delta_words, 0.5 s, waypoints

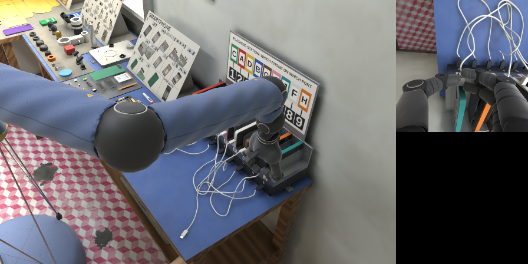R 220 889 830, 7 98 21, -60 -13 79, 1, tips 0 -14 159, 15 7 161, -15 13 161. Base. Camera 1001, 1 66 75, 100 -1 0

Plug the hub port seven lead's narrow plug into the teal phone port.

R away 1 tipaway 0 open 14t500495500i500511499m500506499 B500500500
